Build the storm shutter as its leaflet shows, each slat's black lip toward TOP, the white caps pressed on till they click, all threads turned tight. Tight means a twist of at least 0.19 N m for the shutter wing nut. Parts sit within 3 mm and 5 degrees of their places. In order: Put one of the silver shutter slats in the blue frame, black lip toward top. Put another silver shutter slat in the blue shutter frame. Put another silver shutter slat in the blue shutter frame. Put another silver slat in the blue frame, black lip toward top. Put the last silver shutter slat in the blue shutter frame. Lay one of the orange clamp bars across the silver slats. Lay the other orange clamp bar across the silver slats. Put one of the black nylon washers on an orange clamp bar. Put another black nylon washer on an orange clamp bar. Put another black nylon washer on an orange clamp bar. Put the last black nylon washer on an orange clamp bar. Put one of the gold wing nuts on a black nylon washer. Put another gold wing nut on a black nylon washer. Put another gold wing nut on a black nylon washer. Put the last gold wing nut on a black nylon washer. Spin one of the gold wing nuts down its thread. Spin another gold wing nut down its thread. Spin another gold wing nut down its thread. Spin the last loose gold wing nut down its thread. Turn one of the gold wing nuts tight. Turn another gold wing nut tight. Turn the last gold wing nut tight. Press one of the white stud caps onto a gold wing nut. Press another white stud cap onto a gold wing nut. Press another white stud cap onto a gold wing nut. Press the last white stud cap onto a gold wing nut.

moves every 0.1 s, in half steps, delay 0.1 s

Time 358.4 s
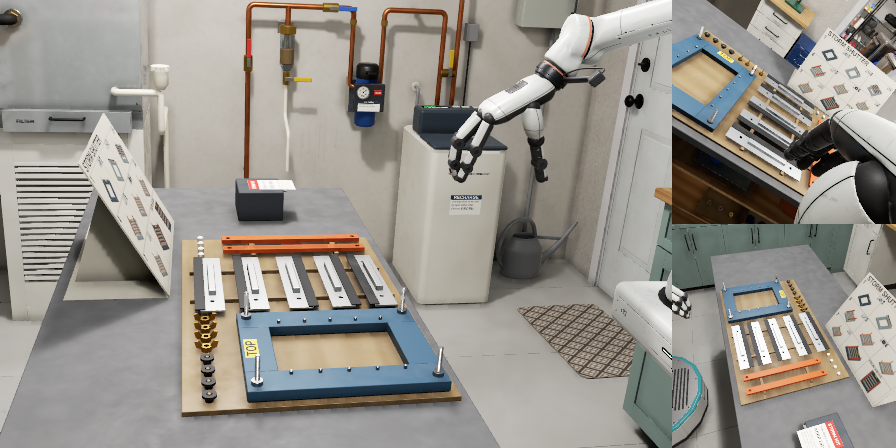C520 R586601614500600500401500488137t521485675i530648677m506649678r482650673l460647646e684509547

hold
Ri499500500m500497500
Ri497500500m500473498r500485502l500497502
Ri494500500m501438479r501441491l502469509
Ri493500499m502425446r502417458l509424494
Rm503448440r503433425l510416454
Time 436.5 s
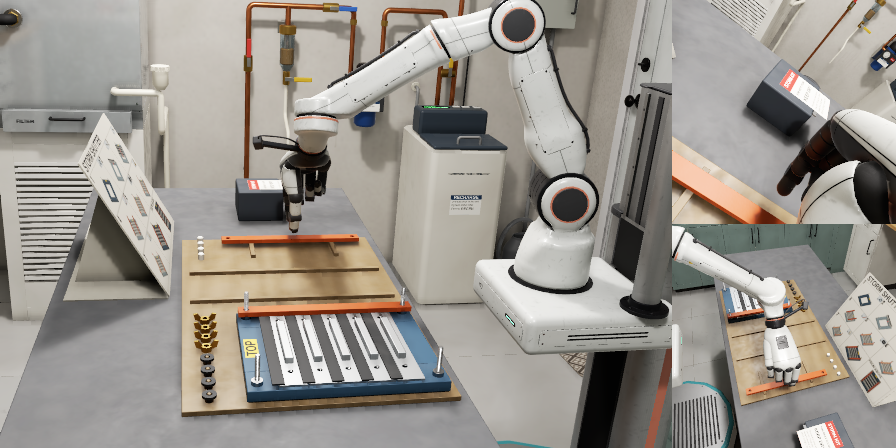C520 R484646657500600500482500598022t522536677i522597678m509562605r486557594l470555584e586530621

R502498500
hold
R502504500
R502510500
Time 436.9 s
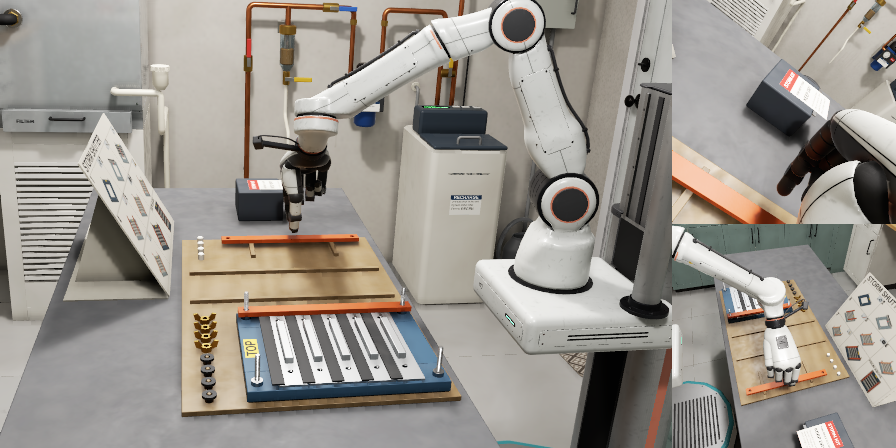C520 R484646657500600500482500598022t522536677i522597678m509562605r486557594l470555584e586530621

R502520500
R500530500
R500532500
R500526500
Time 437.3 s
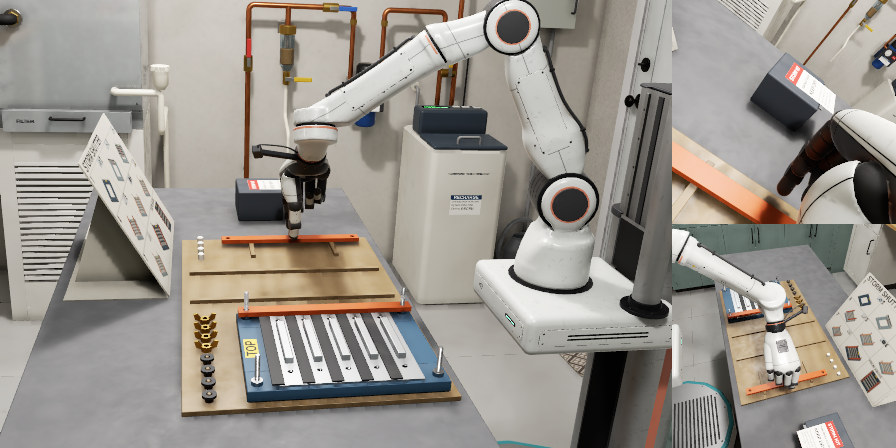C520 R484653657500600500482500598022t522536677i522597678m509562605r486557594l470555584e583532621

R502520500
R502512500
R502504500
hold
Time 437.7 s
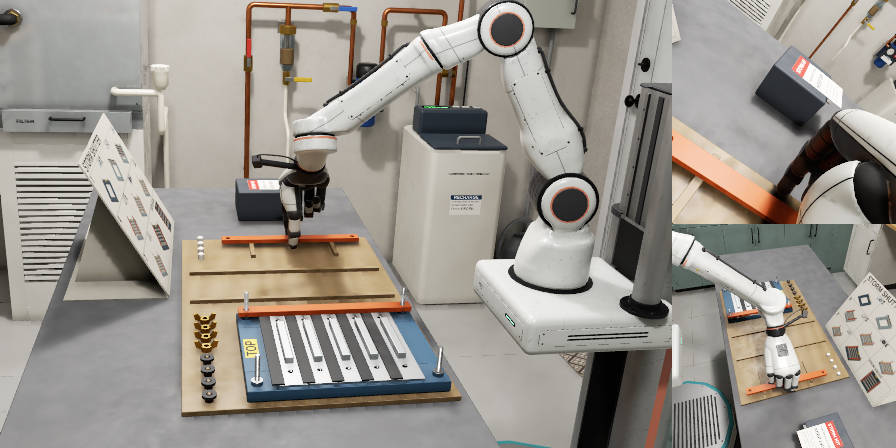C520 R484656657500600500482500598022t522536677i522597678m509562605r486557594l470555584e581533621

hold
Rt500505500i500494500
hold
Rt499505500i500493500
Rt499504500i500493500
Rt500504500i501493500
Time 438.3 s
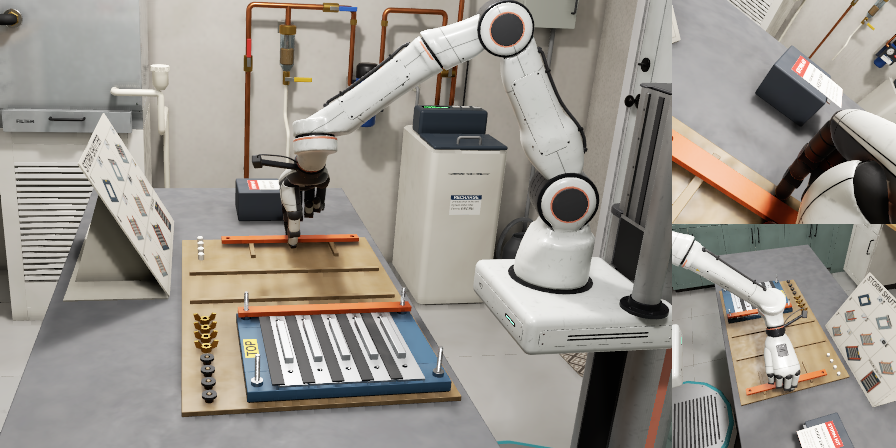C520 R484656657500600500482500598014t522541677i522591679m509562605r486557594l470555584e581533621

Rt500499500i501493500
Rt500501500i500497500
Rt501508498i501491497m500500498r500500498l500500499
Rt501517495i502485494m500499495r500500496l500500496
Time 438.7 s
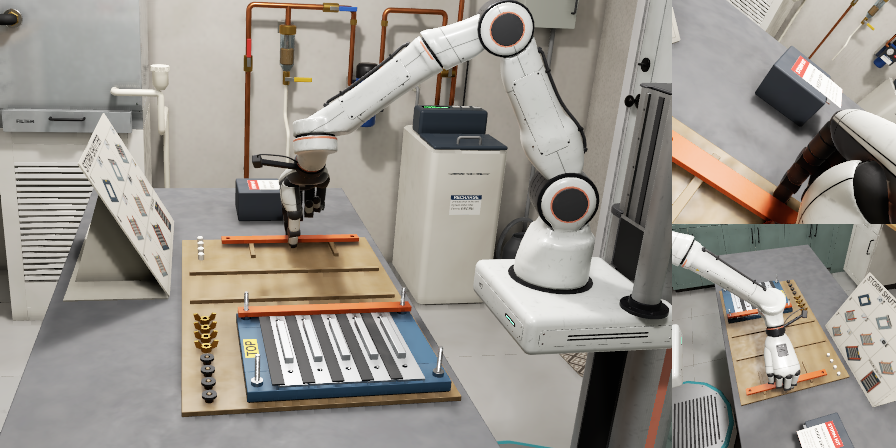C520 R484656657500600500482500598011t521542677i522585679m509562605r486557594l470555584e581533621

Rt502522493i504480492r500500496l501501496
Rt502521494i503481493m500500495r500500496l501501496
Rm500500495r500500496l501501496
Rm500500496r500500496
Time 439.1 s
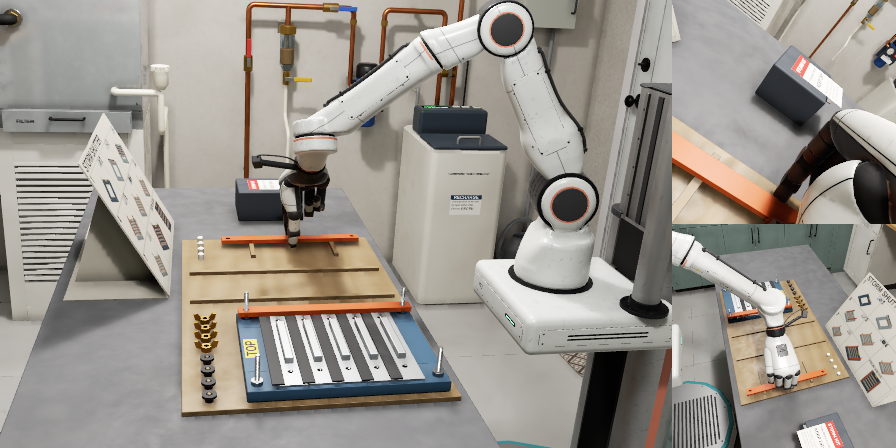C520 R484656657500600500482500598007t521544676i523583678m509562600r486557589l470556580e581533621

Rm500500496r500501496l500501497
Rm500500496r500501496l500501497
hold
Rm500500496r499501497l500501497
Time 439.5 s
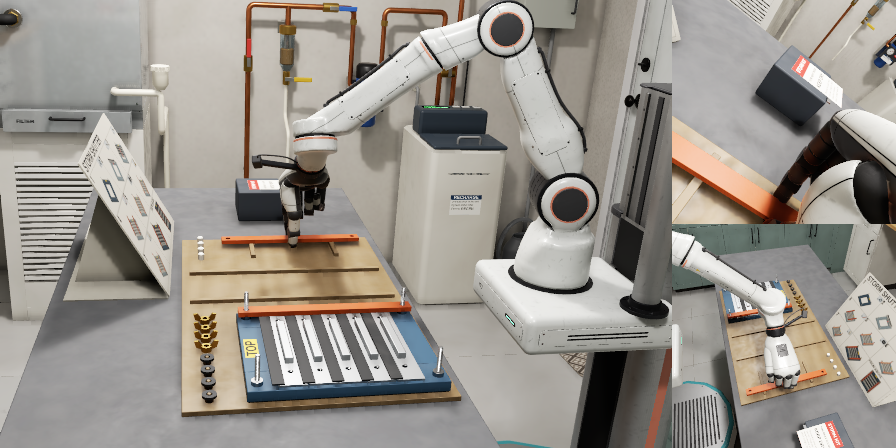C520 R484656657500600500482500598008t521544676i522583678m509562595r486558584l470558576e581533621

R500498498
Rm500501497r499502498l500501498
R502498498
Rm500502498r500502498
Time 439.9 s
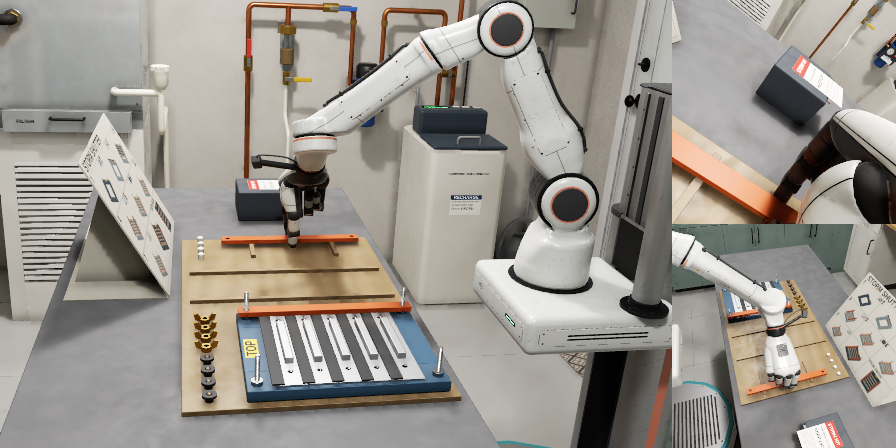C520 R484656657500600500482500598008t521544676i522583678m510563590r486559581l469559572e581533621

hold
R502496500
R502488500
R503478496
R507466479
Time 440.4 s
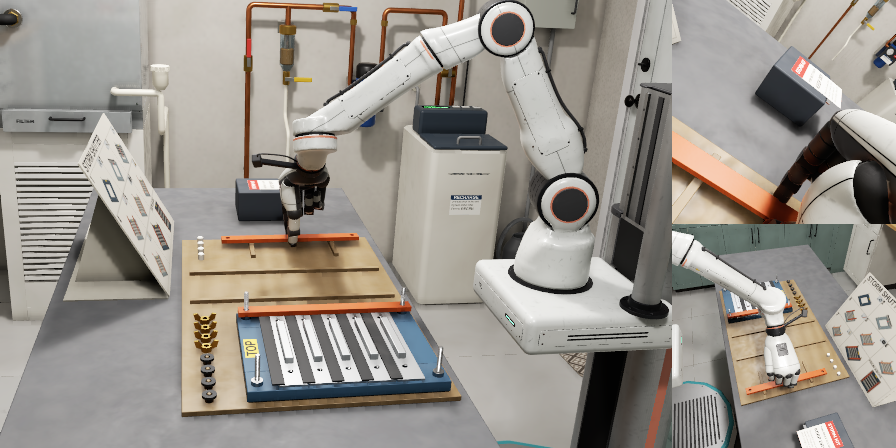C520 R484655657500600500482500598009t521544676i522583678m510564589r486560580l469559572e582533621

R510458459
R515456435
R520460416
R521464406
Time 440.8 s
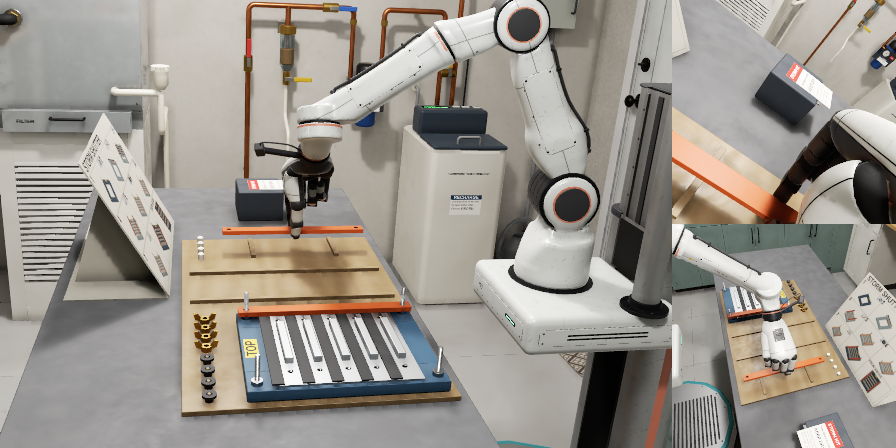C520 R487645643499600500482500598009t521544676i522583678m510564589r486560580l469559572e589529617

R522466402
R522466402
R522470400
R522472400
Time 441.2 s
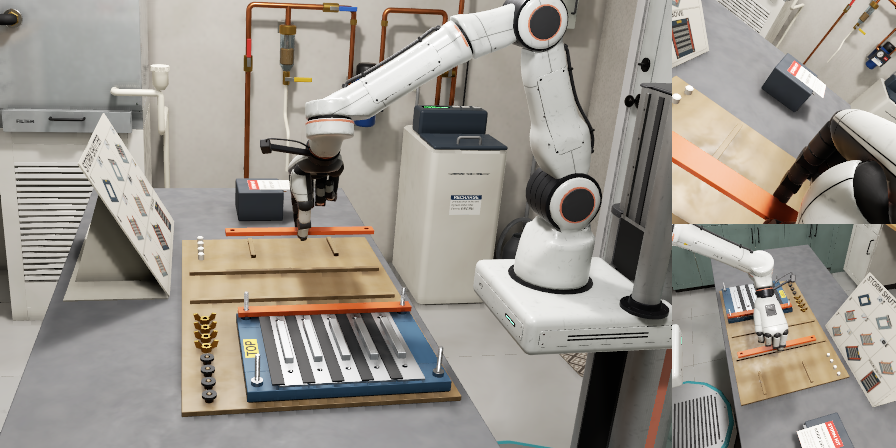C520 R491639624499600501482499598009t521544676i522583678m510564589r486560580l469559572e593528613

R522474400
R522478400
R522484396
R520488398
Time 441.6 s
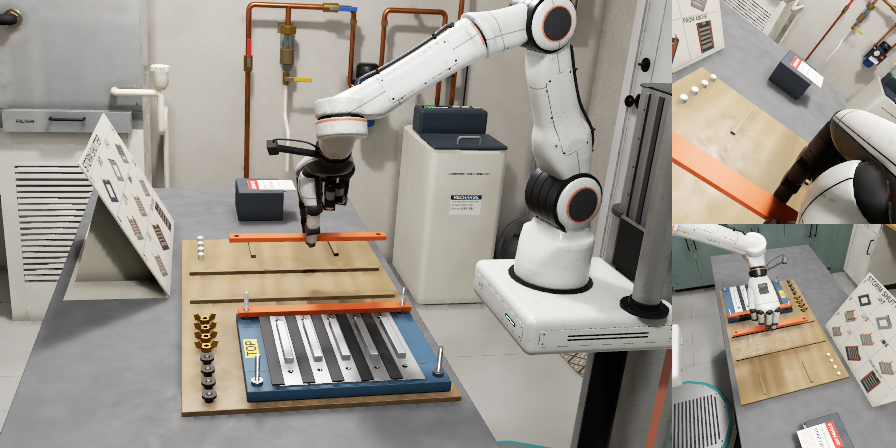C520 R495634601499600501482499598009t521544676i522583678m510564589r486560580l469559572e595528608

R520490398
R522494398
R522496396
R522498398
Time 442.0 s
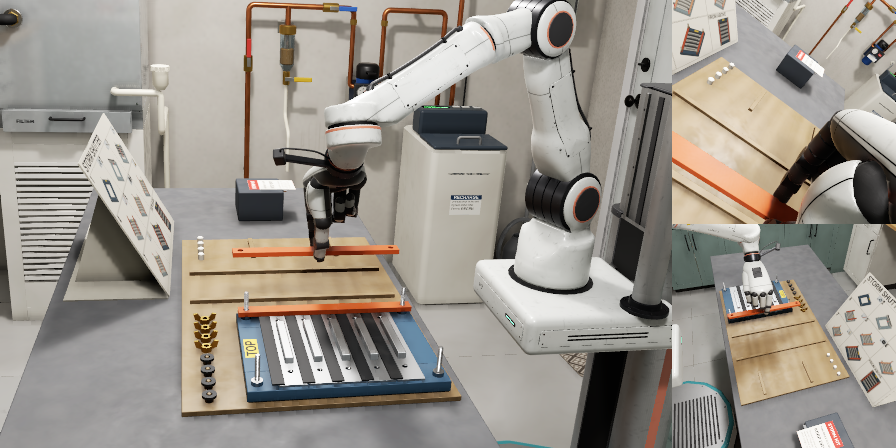C520 R500632578500600501482499598009t521544676i522583678m510564589r486560580l469559572e593530601

R520500398496500499500
R520500396
R522502398
R522502396
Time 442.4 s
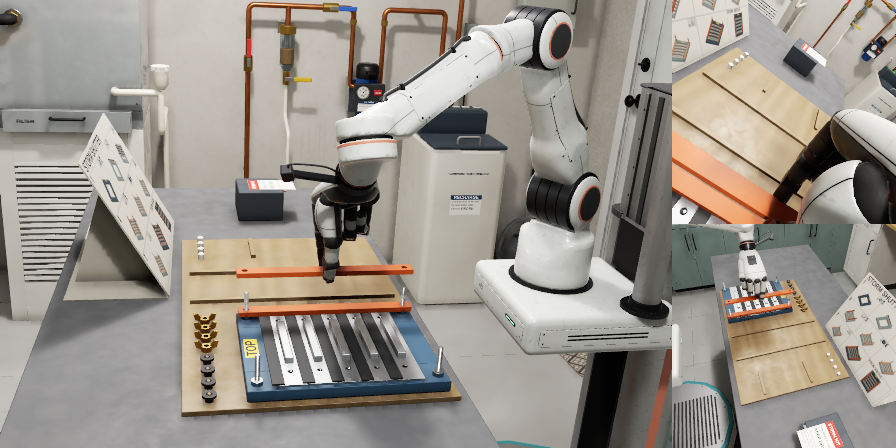C520 R505633553500600501483499598009t521544676i522583678m510564589r486560580l469559572e589535589

R520502398
R520502396
R522504396
R522504400498502500500
